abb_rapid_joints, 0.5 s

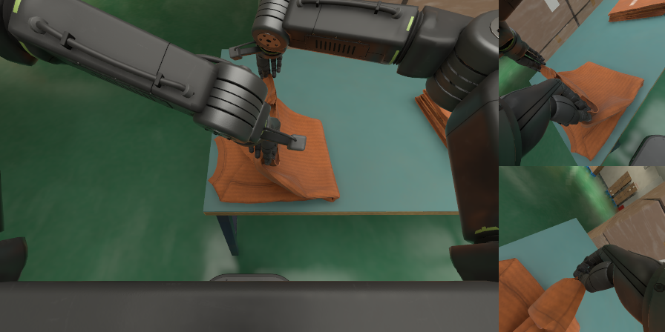R joints 98 21 -97 86 62 -73 61, 615 -42 191, 1 -14 -99, 99 14 -1, 0, tips 12 46 98, 19 45 105, 2 49 106, -11 41 103, -23 43 92. L joints 115 21 -107 131 72 -63 100, 365 -39 191, -17 -9 -98, -93 34 14, 0, tips 13 -32 106, 18 -44 106, 5 -42 106, -11 -39 102, -24 -40 92. Torso joints 691. Base. Head 0 58. Camera 123 0 546, 53 0 -85, 0 -100 0
T_ROB_R: MoveAbsJ [97.7,21.1,-97.2,86.2,61.9,-73.1,60.5], vmax, fine, tool0;
T_ROB_R: g_MoveTo 0.0;
T_ROB_R: Set_thumb [11.6,46.2,98.4];
T_ROB_R: Set_index [19.5,45.2,105.0];
T_ROB_R: Set_middle [2.3,49.4,105.9];
T_ROB_R: Set_ring [-10.8,41.0,102.6];
T_ROB_R: Set_little [-22.6,42.7,92.0];
T_ROB_L: MoveAbsJ [115.4,21.3,-106.7,130.6,72.1,-63.0,99.7], vmax, fine, tool0;
T_ROB_L: g_MoveTo 0.0;
T_ROB_L: Set_thumb [12.9,-32.2,105.9];
T_ROB_L: Set_index [18.4,-43.6,106.0];
T_ROB_L: Set_middle [4.7,-42.5,105.6];
T_ROB_L: Set_ring [-10.8,-38.6,102.3];
T_ROB_L: Set_little [-23.5,-39.9,92.1];
Set_torso [690.6];
Set_base [0.0,0.0,0.0];
Set_head [0.0,58.1];

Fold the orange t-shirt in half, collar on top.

T_ROB_R: Set_thumb [16.8,64.8,85.5];
T_ROB_R: Set_index [15.8,26.7,94.9];
T_ROB_R: Set_middle [4.4,36.6,99.9];
T_ROB_R: Set_ring [-10.8,41.5,102.6];
T_ROB_R: Set_little [-22.7,42.6,92.0];
T_ROB_L: Set_thumb [18.4,-74.1,81.1];
T_ROB_L: Set_index [15.1,-20.3,94.1];
T_ROB_L: Set_middle [4.2,-31.7,99.3];
T_ROB_L: Set_ring [-10.8,-39.1,102.2];
T_ROB_L: Set_little [-23.4,-39.8,92.1];
Set_base [0.0,3.6,0.0];
